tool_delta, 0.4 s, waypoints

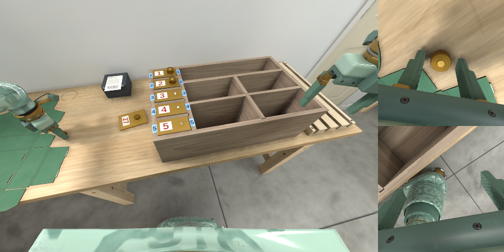R 373 261 255, -1 100 0, 98 1 -21, 110. L -548 489 310, 0 100 0, 82 0 -58, 46. Base. Head 0 54. Camera 499, 0 81 58, 100 0 0

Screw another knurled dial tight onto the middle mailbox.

R500500500 L499500499500500500460 B500500500
